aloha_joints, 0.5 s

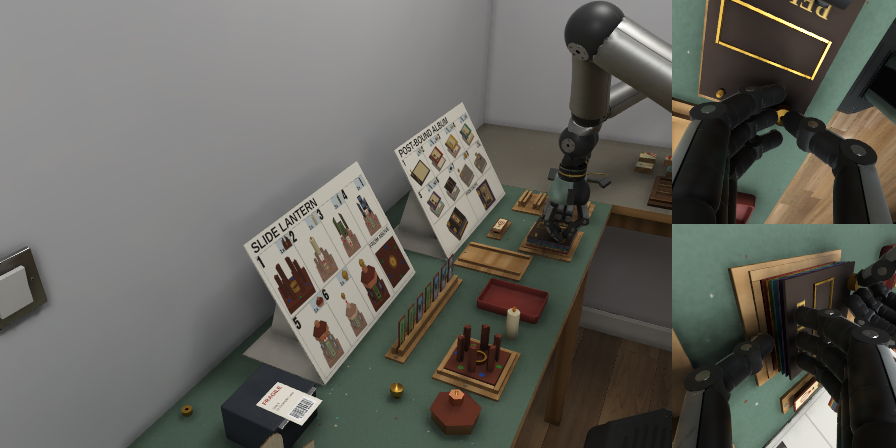R joints 77 61 -101 117 -37 12 53, 440 -106 39, 1 70 -71, 0 71 70, 18, tips 0 -18 145, 23 17 146, 0 17 146, -23 17 146. L joints 122 0 -132 116 -40 13 -145, 412 5 60, 0 0 -100, -96 -27 0, 3, tips 0 8 141, 23 -8 145, 0 -13 145, -23 -7 144. Torso joints 708. Base. Camera 213 1349 785, 47 -75 -47, -86 -51 -5
[2.127, 0.004, -2.300, 2.018, -0.706, 0.229, -2.533, 0.03, 0.000, 0.008, 0.141, 0.023, -0.008, 0.145, 0.000, -0.013, 0.145, -0.023, -0.007, 0.144, 1.346, 1.073, -1.755, 2.042, -0.649, 0.206, 0.923, 0.14, 0.000, -0.018, 0.145, 0.023, 0.017, 0.146, 0.000, 0.017, 0.146, -0.023, 0.017, 0.146, 0.708, 0.000, 0.000, 0.000]

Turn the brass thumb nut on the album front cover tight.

[2.027, 0.069, -2.210, 2.003, -0.850, 0.183, -1.589, 0.25, 0.000, 0.030, 0.146, 0.023, -0.020, 0.146, 0.000, -0.021, 0.147, -0.023, -0.021, 0.147, 1.345, 1.075, -1.755, 2.041, -0.649, 0.208, 0.921, 0.14, 0.000, -0.018, 0.145, 0.023, 0.017, 0.147, 0.000, 0.017, 0.147, -0.023, 0.017, 0.146, 0.708, 0.000, 0.000, 0.000]
